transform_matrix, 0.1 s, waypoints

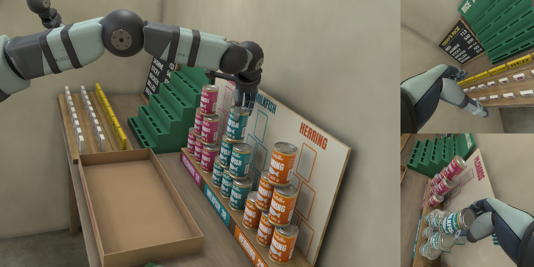R 562 -538 307, 0 0 -100, 94 35 -1, 46, tips 13 11 105, 18 70 105, 3 69 105, -11 65 102. L 539 176 307, 0 0 -100, -100 0 0, 81, tips 13 10 103, 18 -89 104, 3 -89 105, -11 -90 102. Base. Camera -260 -990 669, 75 52 -42, 61 -79 11
right matrix: -0.350 0.937 -0.005 0.562 0.937 0.350 -0.004 -0.538 -0.002 -0.006 -1.000 0.307; gripper: 0.046; thumb: 0.013 0.011 0.105; index: 0.018 0.070 0.105; middle: 0.003 0.069 0.105; ring: -0.011 0.065 0.102
left matrix: 0.000 -1.000 -0.002 0.539 -1.000 0.000 0.001 0.176 -0.001 0.002 -1.000 0.307; gripper: 0.081; thumb: 0.013 0.010 0.103; index: 0.018 -0.089 0.104; middle: 0.003 -0.089 0.105; ring: -0.011 -0.090 0.102
base: 0.000 0.000 0.000

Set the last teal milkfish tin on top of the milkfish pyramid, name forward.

right matrix: -0.351 0.937 -0.002 0.566 0.937 0.351 -0.005 -0.541 -0.004 -0.004 -1.000 0.300; gripper: 0.032; thumb: 0.014 0.033 0.100; index: 0.017 0.056 0.103; middle: 0.004 0.061 0.103; ring: -0.011 0.064 0.102
left matrix: 0.000 -1.000 -0.001 0.538 -1.000 0.000 0.000 0.176 0.000 0.001 -1.000 0.307
base: 0.000 0.000 -0.001
